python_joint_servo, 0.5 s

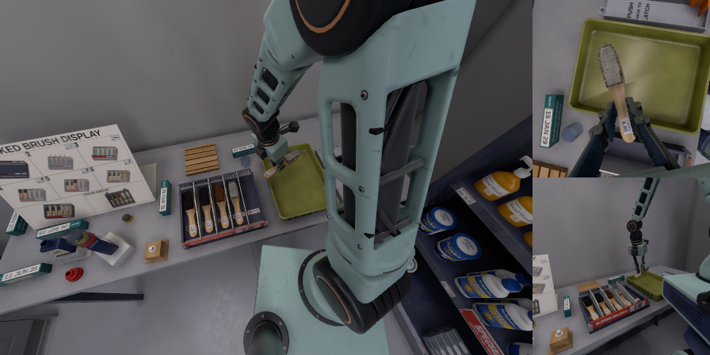R joints -36 21 -6 127 -25 30 96, 404 147 122, 19 -17 -97, -69 -73 0, 21. Torso joints 394. Base. Camera -12 142 695, 53 6 -85, 11 -99 0
arm.servo_j([-0.636, 0.371, -0.101, 2.214, -0.435, 0.524, 1.672])
arm.gripper.move(0.021)
torso.move(0.394)
base.move(0.000, 0.000, 0.000)

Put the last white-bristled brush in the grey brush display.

arm.servo_j([-0.605, 0.272, 0.016, 2.326, -0.447, 0.462, 1.399])
arm.gripper.move(0.014)
